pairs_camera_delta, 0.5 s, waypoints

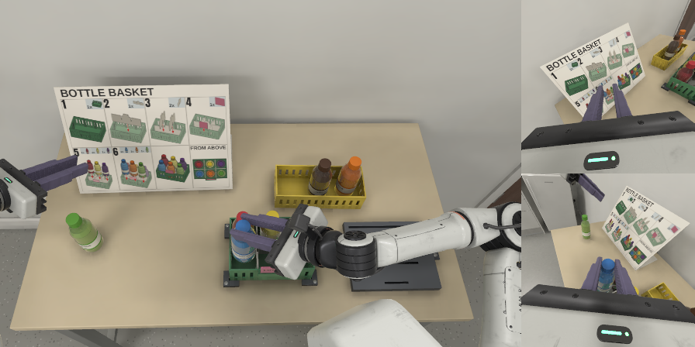R -36 108 827, -73 -8 68, 51 -73 46, 29. L -401 -18 891, 48 -33 81, 81 51 -28, 22. Base. Camera 1812, 3 -52 -85

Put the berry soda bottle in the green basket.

R: position x=+1 y=+21 z=+34 rotation rx=-0.1 ry=-0.6 rz=+0.4 grip=-29 | L: position x=+0 y=+0 z=-1
